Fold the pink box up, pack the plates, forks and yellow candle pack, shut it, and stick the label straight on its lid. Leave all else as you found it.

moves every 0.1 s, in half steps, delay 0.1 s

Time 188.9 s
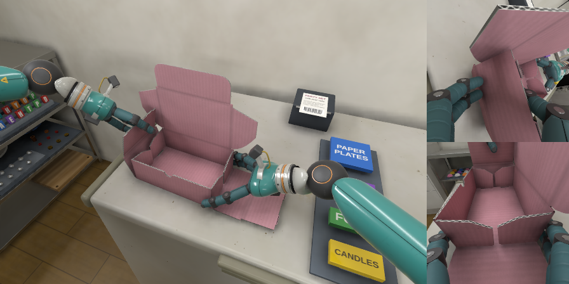C542 R503613345421547540545500589126t500420643i512573647m488571648e579577253 L455595372576564505553442438046t500532645i512470646m488469647e348550327

L494450506500502500500t500494499i500504499m500504499
L479432515m500505499
L461444523500502500500t500496500i500505500m500505500
Rm500493502 L445470530t500497500
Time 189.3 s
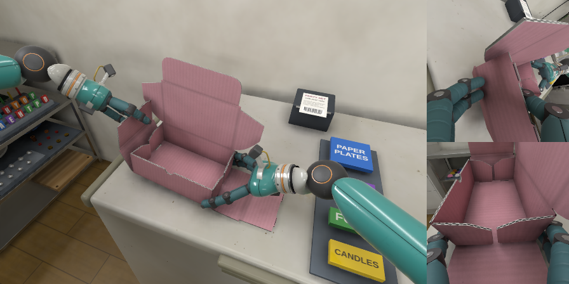C542 R503612344421547540545500589126t500419642i512573647m488569648e579577253 L453587373576564505553442438038t500527644i512473646m488471646e348547326

L431494535t500503501i500499501m500499501
Rt500507503 L439508530
Ri500497501 L465508517
Rm500493503
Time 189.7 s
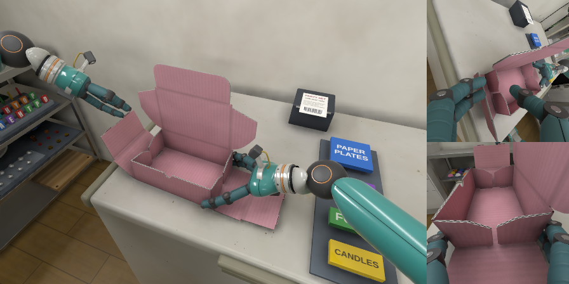C542 R503613344421547540545500589126t500419642i512572647m488569648e578577253 L439584380576564504552442438038t500528645i512473646m488472647e343546322

Rt500507504m500494503 L502500500i500499500
Rt500508504i500498501 L500500500
L480510509
L451526522
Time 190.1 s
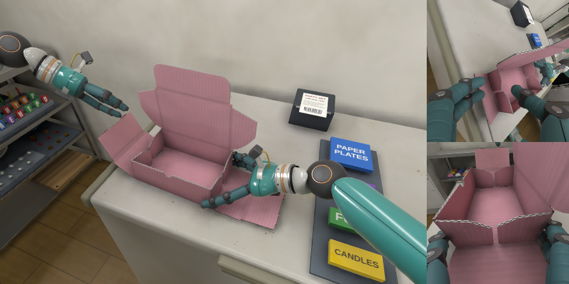C542 R503613344421547540545500589126t500420643i512573647m488571648e578577253 L439584380576564504552442438039t500529645i512473646m488472647e343546322

Rt500507503i500497501 L437542528
Rm500492502 L439554530
Rt500506502i500496501 L447566526
L457572520
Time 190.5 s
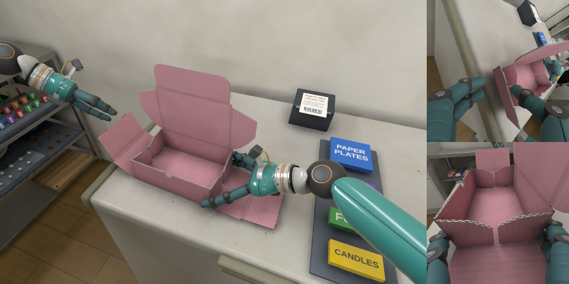C542 R503613344421547540545500589126t500420643i512573647m488571648e578577253 L426594387576565504553442438040t500529645i512472646m488472647e341551321

Rt500505502 L472554513
L488524506
Rt500506503
L502498500500500500500
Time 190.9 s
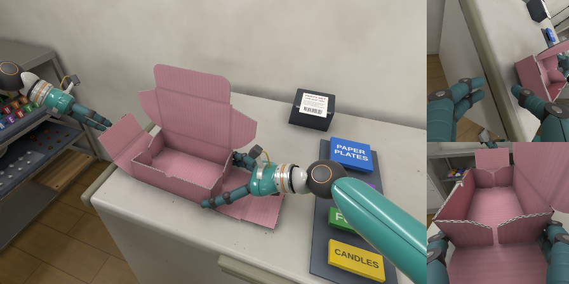C542 R503613345421547540545500589126t500420643i512572647m488570648e578577253 L421604389576565504552442438040t500529645i512472646m488472647e341554321

Lt500502500i500498500m500498500
Ri500498501 L518496491t500503500i500497500
L545492476m500498500
L561490468500498500500t500501500
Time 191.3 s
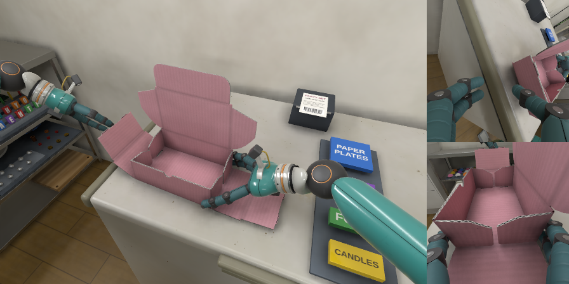C542 R503613345421547540545500589126t500420643i512573647m488570648e578577253 L426603386576565504552442438044t500531645i512470646m488470647e341554321

Rm500493502 L563488466e504486502
L561480468
L559474470
L561478470
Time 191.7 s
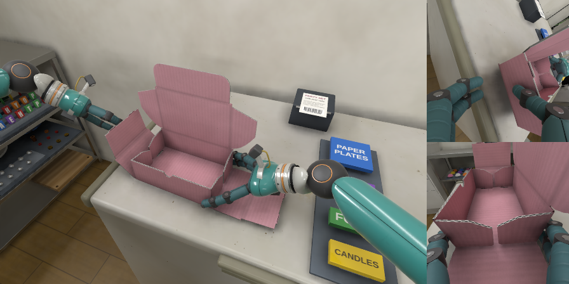C542 R503613344421547540545500589126t500420643i512573647m488570648e578577253 L439598380576564505553442438044t500531645i512469646m488470647e343551322

L561480472t500501500
L563488472
L561496472502498500500t500502500m500499500
L557506476502498502500
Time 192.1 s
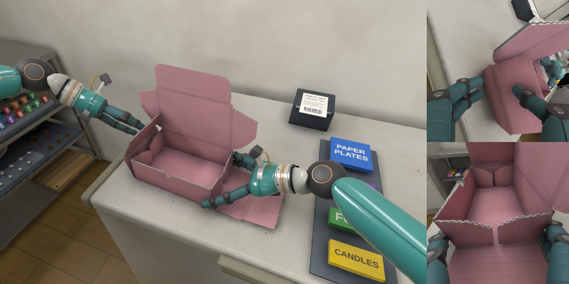C542 R503613344421547540545500589126t500420643i512573647m488570648e578577253 L451595374576564505553442438044t500531645i512469646m488470647e346551325

L547512486504496506500t500503501i500499500m500498500
L538520493508494510500t500503501i500498500e527488519
L528526495512490510500i500499500m500499500
L518532495514488513500
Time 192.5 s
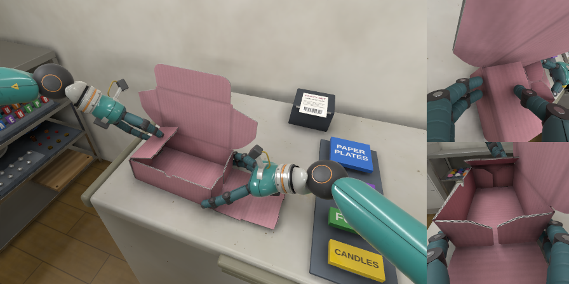C542 R503613344421547540545500589126t500420643i512573647m488571648e579578253 L461599371572568512559449438048t500534646i512468646m488468647e352549329

Ri500498500 L510536494517486517500t500499500i500501500m500502500
L504540492519484519500t500493498i500504499m500505499
L502540492519482519500
Ri500498501 L500534494517482519500i500505499m500505499
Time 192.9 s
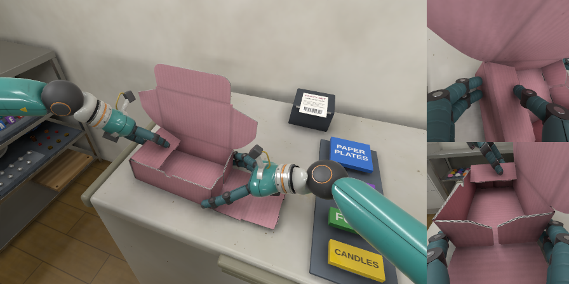C542 R503613344421547540545500589126t500420643i512573647m488571648e579577253 L462607370561574529571465439043t500530645i512470646m488470646e355548331

L498528496513484517500t500497500i500505500m500505499
Rt500506502 L494524498511486514500t500497500i500505500m500505499
L494524498510488512500t500496500i500505500m500505500
L492518500508490512500t500494499i500505499m500505499
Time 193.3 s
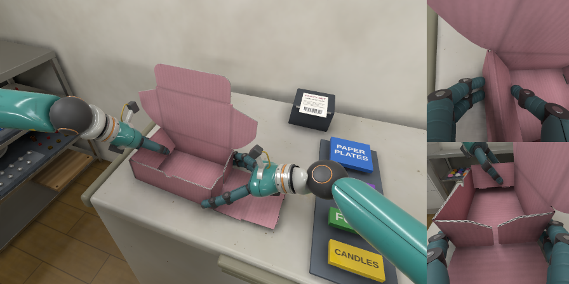C542 R503613344421547540545500589126t500420643i512573647m488571648e579577253 L461611370550576541580478444035t500527644i512474646m488475646e359550333

L488510502506492510500t500493499i500505499m500505499
Rt500506503 L486504503504492508500t500492498i500505499m500506499
L484502505504494506500t500492498i500505499m500505499
L490500506t500492498i500505499m500505499
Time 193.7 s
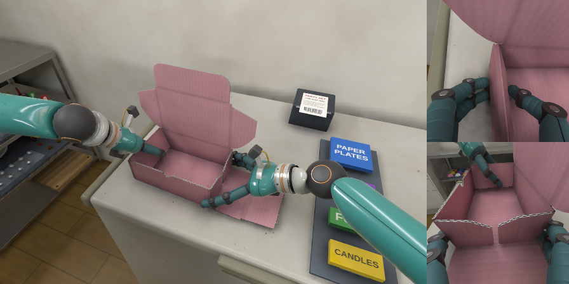C542 R503613345421547540545500589126t500420643i512573647m488571648e579577253 L459613370544577546583484447026t500522644i512479645m488480645e360551334

Rt500507503 L494500504500500500500t500491498i500505499m500505499
Lt500490498i500505500m500505500
Rt500507503 L496498504t500489497i500505499m500505499
Ri500497502 L496498504t500488496i500506499m500506499
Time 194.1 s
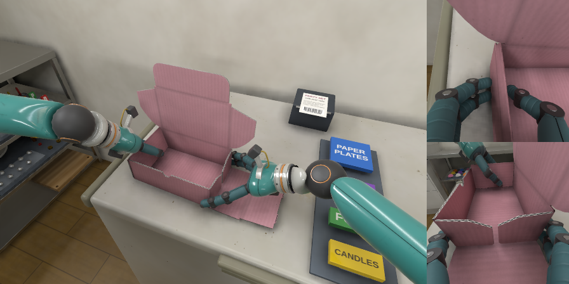C542 R502613345421547540545500589126t500420643i512573647m488571648e578578254 L458613370544577546583485447019t500520644i512484644m488484644e360551334

R500500500m500492502 L500500500t500487495i500507498m500507498
Lt500486495i500507498m500508498
Lt500486495i500508498m500509498
Ri500495502m500492503 Lt500485494i500509497m500510497
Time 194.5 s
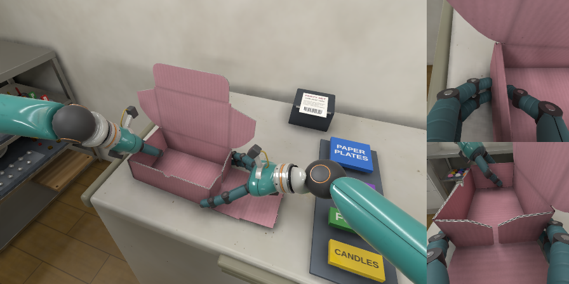C542 R502613345421547540545500589126t500420643i512574647m488571647e578578254 L458613370543577546584485447016t500518644i512485645m488485645e360551334

Lt500484494i500511497m500511497
Li500511496m500512496
Rt500508504m500491503 Lt500483493i500512496m500513496
Lt500482492i500513495m500513495
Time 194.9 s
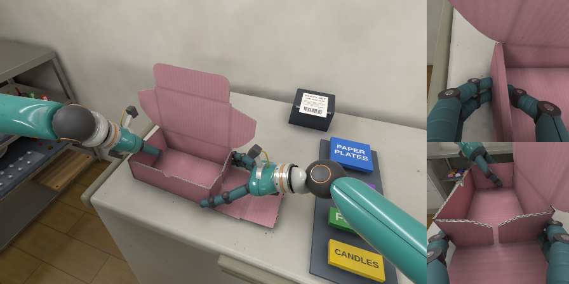C542 R502613345421547540545500589126t500420643i512574647m488571648e578577254 L458613370543577546584485447014t500517644i512486645m488486645e360551334

Ri500494501 Lt500481491m500514494
Rt500508503 Lt500480491i500514495m500515494
Lt500480490
Rt500507503 L500498500t500479490i500515494m500516494
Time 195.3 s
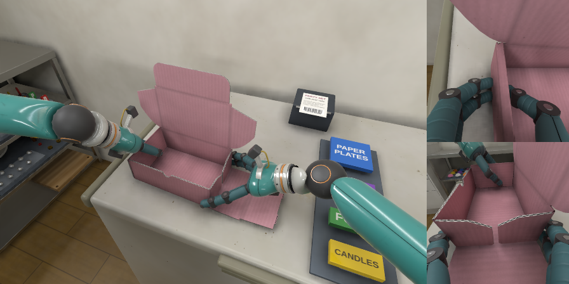C542 R502613345421547540545500589126t500420643i512572647m488571648e578577254 L458613370543577547584485447012t500516644i512487645m488487645e360551334

Ri500496502m500491502 L498498502498502498500
L498496504498502496500t500478489i500515494m500516493
L498498502498502496500
L498498502498502496500t500476488i500516494m500517493
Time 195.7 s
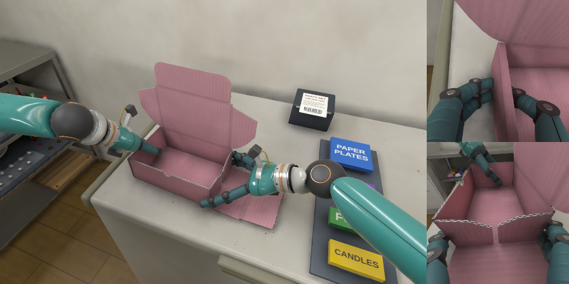C542 R502612345421547540545500589126t500420643i512573647m488570648e578577254 L458613371545577545583483446011t500516644i512488644m488488644e359551333

L500498502498504496500t500475487i500516493m500517493
L500498500498504494500
L500498500496504494500t500474486i500517493m500518492
hold
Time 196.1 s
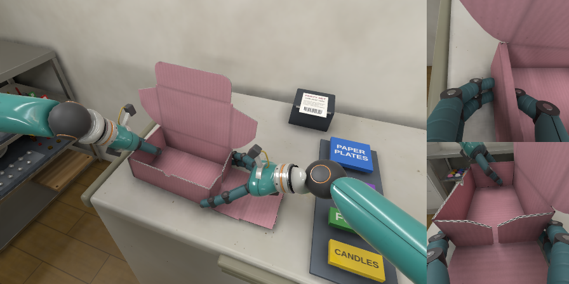C542 R502613345421547540545500589126t500420643i512573647m488570648e578577254 L458612371548576544581481445010t500515644i512489644m488488644e358551333

Rm500492503 Lt500473485m500519492
Ri500496502
Rt500507503
hold
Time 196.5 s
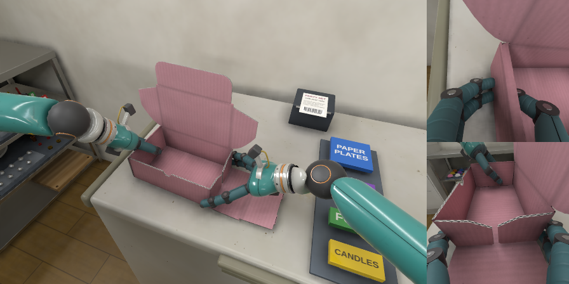C542 R502612345421547540545500589126t500420643i512573647m488571648e578577254 L458612371549576543581480444009t500515644i512489644m488489644e357550332

L500500498502498502500
L500500498504492508500
L502500498506488512500
Rt500506503 L502500498506488512500
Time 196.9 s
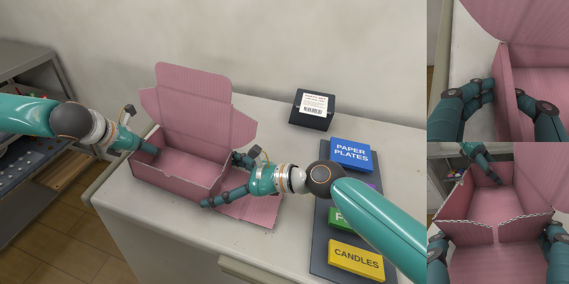C542 R502613345421547540545500589126t500420643i512574647m488571648e578577254 L458612371542577547584486448008t500514644i512489644m488489644e360551334

L500502496506488512500
L498502496505486514500i500517492m500519491
Ri500495501 L500502498505486514500
L500502498505488514500
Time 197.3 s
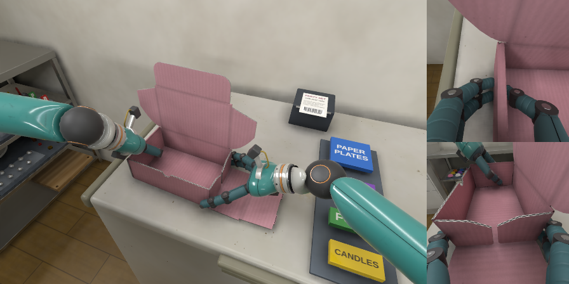C542 R502613345421547540545500589126t500419643i512573647m488570648e578578254 L458613370531579553589496454007t500513643i512489645m488489645e365551336

Rt500506503m500492502 L498500498506490510500
Lt500477487i500518491
Ri500497501
Rt500506503m500493502
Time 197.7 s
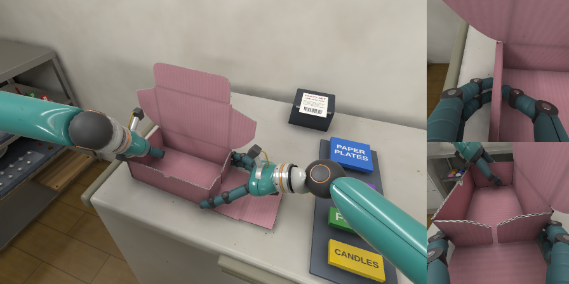C542 R502613345421547539545500589126t500418642i512571647m488569648e578578254 L457613370524578557591503459006t500512643i512489645m488489644e370552338

Ri500498501 L500500502
R504500500t500506502m500494502 L500500502498506494500t500483492i500513494m500514494
R506500498i500499501 L498498504499514484500t500487494i500510496m500511495
Rt500505502 L498496504501520476500t500490496i500508497m500509497
R504500498 L496496504501524472500t500491496i500507497m500508497
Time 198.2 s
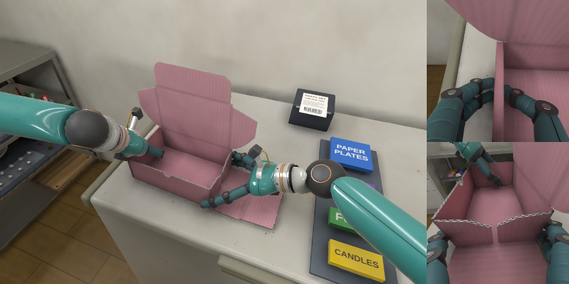C542 R503613345421547540545500589126t500419642i512572647m488570648e578578254 L458613370530578555589498454007t500513643i512489645m488489644e366552337

Rt500505502m500494501 L498496504499524472500t500492497i500505498m500506498
L500494506499524470500i500504499m500505499
L500494506501524470500t500491496i500503499m500503499e453492472
Rt500506503i500497501m500493502 L498496504501526472500t500491496i500502499
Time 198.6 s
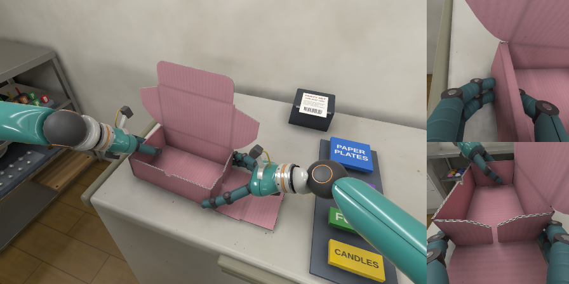C542 R503613345421547540545500589126t500419642i512573647m488570648e579578253 L458612371554569548578481440009t500516645i512489645m488490644e354552331

Rt500500499i500507496m500505498 L500496502501524474500t500492497
Rt500501499i500509494m500508496 L502496502499522474500t500493497i500505498
R500500500t500502500i500509495m500509495 L502498500501518478500t500494498i500507498m500507498
Rt500505502m500508496 L502504498500510488500
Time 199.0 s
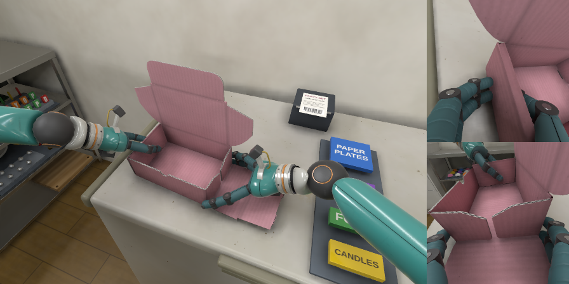C542 R503613344421547540545500589126t500418641i512576645m488573646e579577253 L458611372572558538563468429012t500515644i512485646m488486645e349551327

Rt500507503m500506497 L502508496t500495498
Rt500508504m500503499 L502510496
Rt500509504 L502512496i500508497
Rt500509504
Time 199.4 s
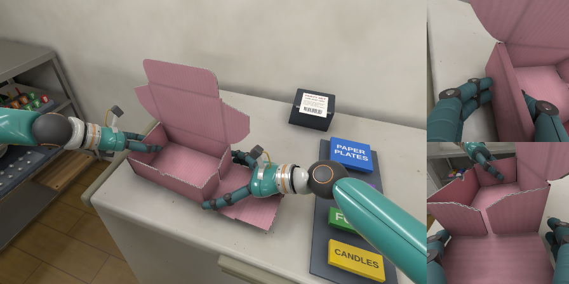C542 R503612344421547539545500590126t500418641i512581642m488581642e579577253 L458611372575555536560466427012t500515644i512485646m488485645e348552327

Rt500509504
Rt500509504
hold
Rt500508504 L502510496t500490496i500513495m500513496
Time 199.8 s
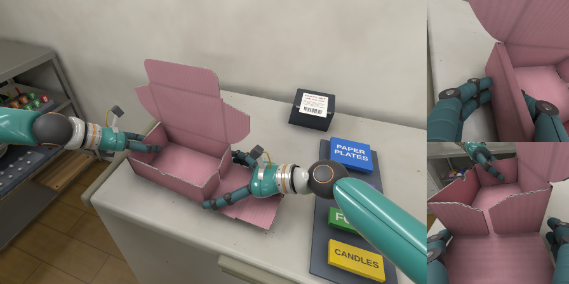C542 R503612344421547539544501590126t500420642i512581642m488581642e579577253 L458611372575555536560466428013t500515644i512485646m488485645e348551327

L502512496t500486494i500516493m500516494
L504516496
L504522494i500516493
Rt500507503 L502526494m500516494
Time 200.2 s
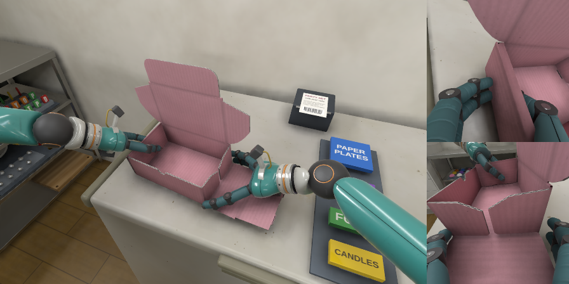C542 R503612344421547539544501590126t500420642i512581642m488581642e579577253 L458611372575556536560466428009t500512643i512485646m488486645e349552327

L502530494t500487493i500513495m500514495
L502534494502506494500
L502536494
L500536494
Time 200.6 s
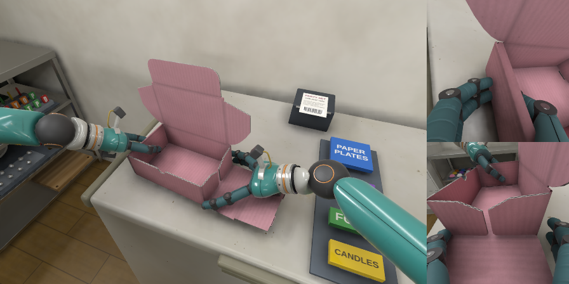C542 R503612344420547539544501590126t500419642i512581642m488581642e579577253 L459612372574557536561466428007t500510642i512485646m488486645e349552328

Rt500508503
Rt500508503
Rt500508503
hold
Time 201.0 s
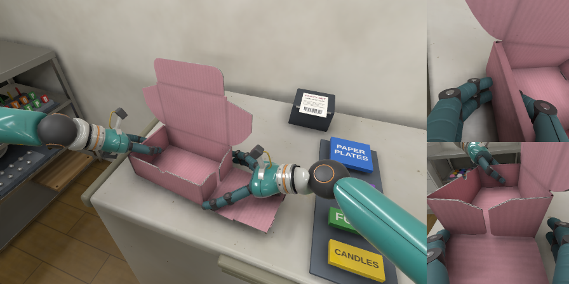C542 R503612344420547538544501590126t500418641i512581642m488581642e579578253 L459613372574558535561466429007t500510642i512485646m488486645e350552328

hold
hold
L498532494t500491496i500513495m500512496
L498536494t500492497i500512496m500511497
Rt500509504 L496538494t500493497i500511496
